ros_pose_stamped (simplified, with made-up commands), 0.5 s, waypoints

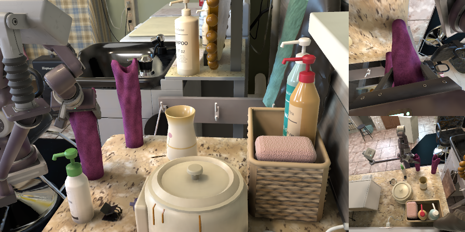R 325 -30 206, 37 64 -68, -87 50 0, 72. Camera 29 -1035 645, 47 78 -41, 84 -54 -5
pose: {position: {x: 0.3251, y: -0.0295, z: 0.2057}, orientation: {x: -0.458, y: 0.794, z: 0.200, w: 0.346}}
gripper: {position: 0.0725}

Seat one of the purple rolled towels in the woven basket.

pose: {position: {x: 0.3252, y: -0.0296, z: 0.2057}, orientation: {x: -0.458, y: 0.794, z: 0.200, w: 0.346}}
gripper: {position: 0.0375}
